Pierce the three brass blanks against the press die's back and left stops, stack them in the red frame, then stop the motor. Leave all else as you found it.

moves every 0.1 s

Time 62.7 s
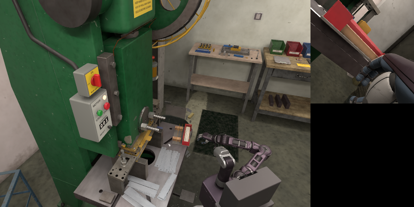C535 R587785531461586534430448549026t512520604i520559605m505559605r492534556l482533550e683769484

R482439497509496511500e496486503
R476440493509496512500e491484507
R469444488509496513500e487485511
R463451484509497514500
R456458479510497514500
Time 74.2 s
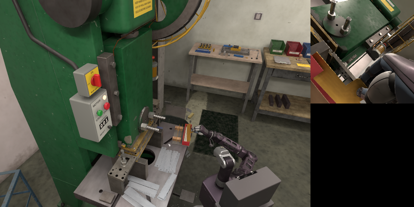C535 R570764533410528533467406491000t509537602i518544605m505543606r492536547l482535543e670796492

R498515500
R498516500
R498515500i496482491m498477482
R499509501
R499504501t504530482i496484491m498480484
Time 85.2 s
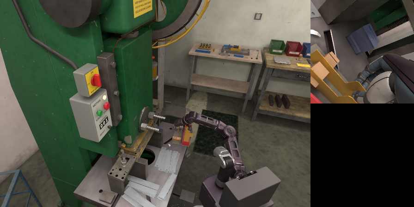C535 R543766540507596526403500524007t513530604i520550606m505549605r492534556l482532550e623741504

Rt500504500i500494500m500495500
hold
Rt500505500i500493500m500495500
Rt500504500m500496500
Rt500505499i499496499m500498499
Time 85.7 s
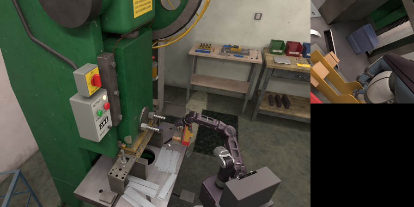C535 R543766540506596526403500524000t513533605i521544606m505545606r492534556l482532550e623742504

Rt502518492i497489495m500491495r500500498l500501499
R499502501t505531482i495483491m499485490l500500498
Rt506535477i494481489m498483488r500500497l501500498
R500496500i494480490m497483489l501500498
R500486500r500500498l501500498e500491495
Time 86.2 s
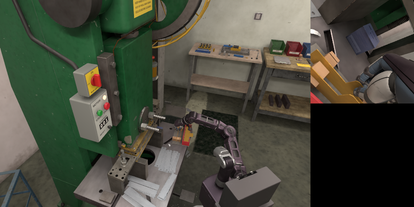C535 R543766540506596526403500524000t513536604i520543606m505543605r492534553l483533548e623741504

R499479499501501501500i494480489r500500498l500500498e501488494
R500479498503502504500i494479489r500500498l500500498e508490495
R502481497505503509500
R503482495507504513500i494480489r500500498l500500498
R502482493508505515500
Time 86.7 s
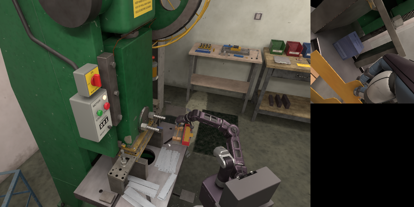C535 R544755539496594533405486528000t513536604i520543606m506543605r492534550l483533545e628737501

R502482492508504516500
R502483491508503516500m497482488r500501498l500501499
R502483490507502516500
R500483488507502517500
R499484487506501518500
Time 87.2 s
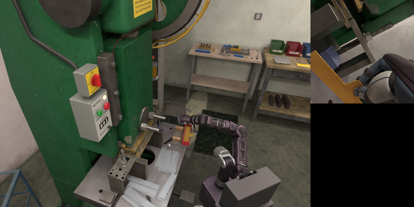C535 R545744534471583547416454529000t513536604i520542606m506543605r492534548l482534544e640737500

R499485486506499518500r499501499l500501499
R498485485505498517500
R495486483504498517500e512509501
R493487482504497518500
R491488480504496518500
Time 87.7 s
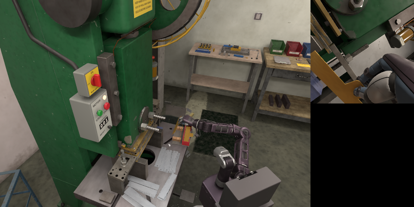C535 R542735525445564553435427521000t513536604i520542605m506543605r491535547l482535543e646742500

R489489480504496518500
R486490478504496518500
R482492475504496517500
R477494472504496517500
R471496469504497518500e463520512
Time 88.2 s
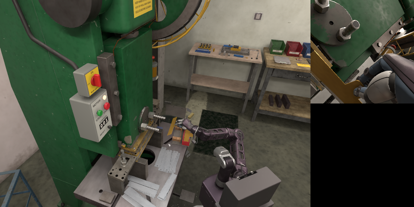C535 R534729511424538552461408511000t513536604i520542605m506543605r491535547l482535543e637753507

R467498468504498518500
R463500466504499517500
R460503466504501515500e438518499
R457505466504503513500e438513493
R458507468504504511500e439511486
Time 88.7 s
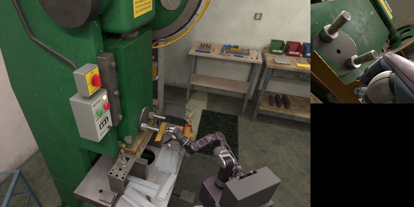C535 R514728493417511554489401504000t512536604i520542605m506543605r491535547l482535543e606762508

R462508473503505508500e445517483
R469507479502505506500e457511483
R478505486502504504500e474500487
R487503491e485496491
R493503497501501501500e495498497
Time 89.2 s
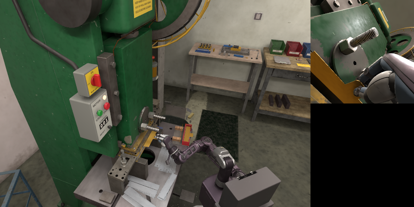C535 R500731483420500560500400500000t512536604i520542605m506543605r491535547l482535543e586766501

hold
hold
R499500500
hold
hold
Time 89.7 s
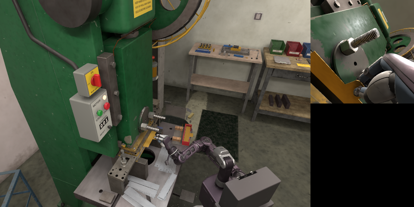C535 R499731483421499561500400500000t512536604i520542605m506543605r491535547l482535543e585765500

Rt507533478i494482490m498481487r500501500
hold
hold
hold
hold
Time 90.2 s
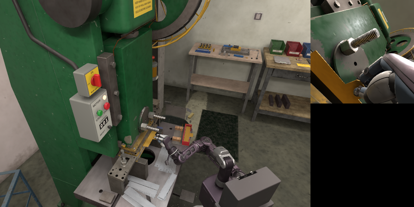C535 R499731483420500561500400500000t513536603i520542605m505543605r491536547l482535543e585765500

hold
hold
hold
R492502504498500501500e498495498
R486504507e496491496
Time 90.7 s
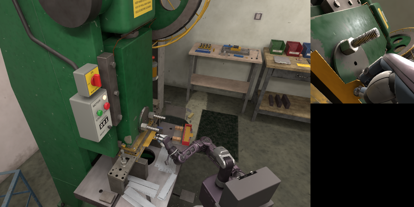C535 R498731483420500561501400501000t513536603i520542605m505543605r491536547l482535543e585765500

R484508507e495495496
R485511506499500500500
R485511506
R485509505
R488506503
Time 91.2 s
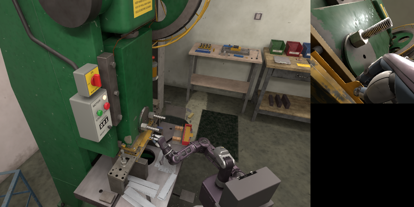C535 R491735487421500561502400502000t513536603i520543605m505543605r491536547l482535543e581766498

R490503499
R493501496
R494501494t507533479i494481490m499482489
hold
R495502497
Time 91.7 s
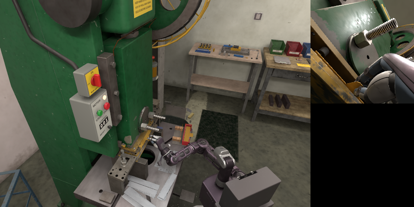C535 R489735485421500561502400502000t512535604i520542605m505543605r491536547l482535543e579766496

hold
hold
hold
hold
hold
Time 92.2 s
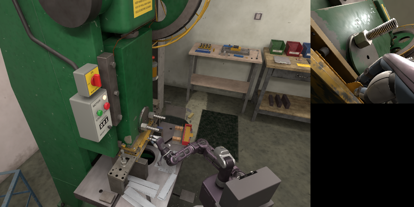C535 R489735485421500561502400502000t512535604i520542605m505543605r491536547l482535543e578766496

R498501500500500500500
hold
hold
hold
R498501500500500500500
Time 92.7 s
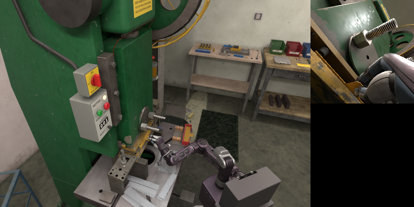C535 R489735485421499561502400502000t512535604i520542605m505543605r491536547l482535543e579766496

hold
hold
hold
R498501501
hold
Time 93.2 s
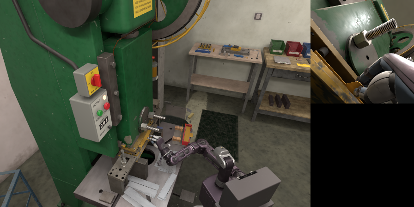C535 R489735485421499562503400502000t512535604i520542605m505543605r491536547l482535543e579766496

hold
Rm499482488
hold
R498502500t504520491i497489495m499489494
R496503498500499499500t500502500i500499500m500499500
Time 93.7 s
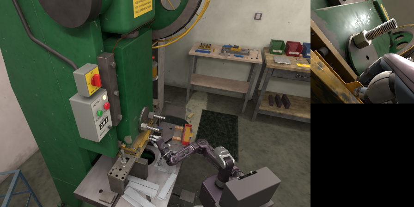C535 R489735485421499562503400502000t512535604i520542605m505543605r491536547l482535543e579766496

R495503497t500498500i500502500m500502500
Rt501497500i501506501m498504500
Rt501496499i500505499m499505499
hold
Rt500499500i500507500r500499501l500500501
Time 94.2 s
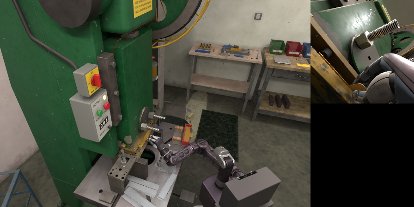C535 R488735484421500561502400502004t512530604i520546606m505548605r491536547l482535543e578767496

Rt500499501i500503500r500500503l501498502
hold
Rl500499502
Rr500500501l500500501
Rl500500501
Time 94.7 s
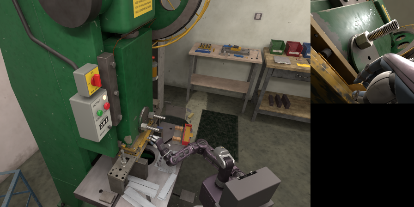C535 R488735484421500561502400502007t512530604i520550606m505549605r492536550l482533545e578767496

R500501500r500499501l500500501
R504501500
R508501499
R512500497500498499500r500500502l500500501
R515499495501496499500l500500502
